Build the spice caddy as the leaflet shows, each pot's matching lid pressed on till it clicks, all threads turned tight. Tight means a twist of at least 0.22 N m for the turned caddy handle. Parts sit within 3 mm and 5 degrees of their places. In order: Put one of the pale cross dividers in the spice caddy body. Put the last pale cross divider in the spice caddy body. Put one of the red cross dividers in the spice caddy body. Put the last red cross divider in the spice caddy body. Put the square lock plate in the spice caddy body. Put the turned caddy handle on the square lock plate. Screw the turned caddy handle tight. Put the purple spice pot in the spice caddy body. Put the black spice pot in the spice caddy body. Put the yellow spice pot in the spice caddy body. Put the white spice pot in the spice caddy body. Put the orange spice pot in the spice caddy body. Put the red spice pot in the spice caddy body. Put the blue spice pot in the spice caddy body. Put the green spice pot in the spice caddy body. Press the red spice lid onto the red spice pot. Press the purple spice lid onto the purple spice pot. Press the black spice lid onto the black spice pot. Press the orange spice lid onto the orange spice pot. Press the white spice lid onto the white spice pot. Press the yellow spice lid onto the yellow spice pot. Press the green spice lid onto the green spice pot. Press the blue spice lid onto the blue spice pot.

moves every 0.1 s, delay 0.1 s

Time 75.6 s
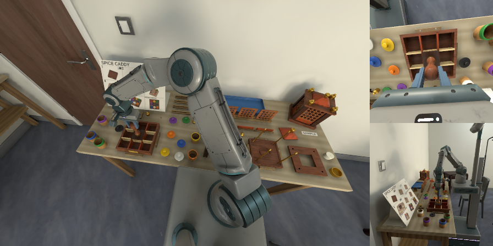C556 R432654349499600501401499516033e503551322 E509556

R501502500500557500500
R501502500500556500500
R501502500500556500500
R501502500500557500500
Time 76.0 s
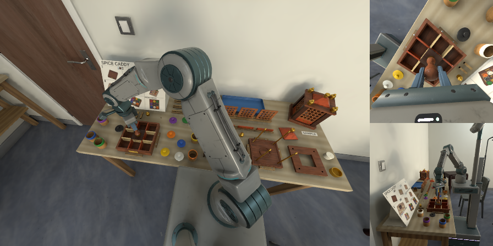C556 R432654349499600501450499587033e499548315 E509556

R501502500500557500500
R501502500500557500500
R501502500500556500500
R501502500500556499500
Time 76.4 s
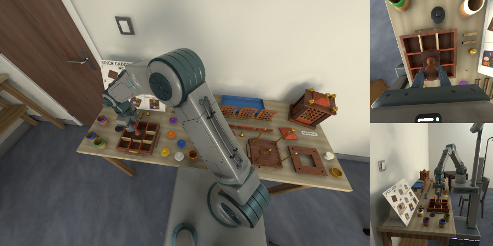C556 R432654349500600502527498596033e494547309 E509556

R501502500500556499500
R501502500500557500500
R501502500500557500500
R501502500500557500500
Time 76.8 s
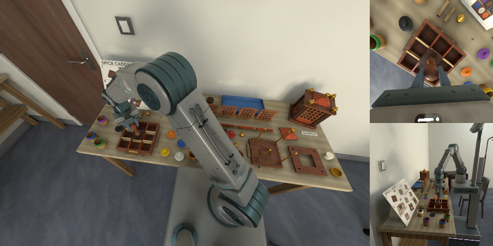C556 R432654349501600501587498548033e489547304 E509556

R501502500500556500500
R501502500500556500500
R501502500500557500500
R501502500500557500500
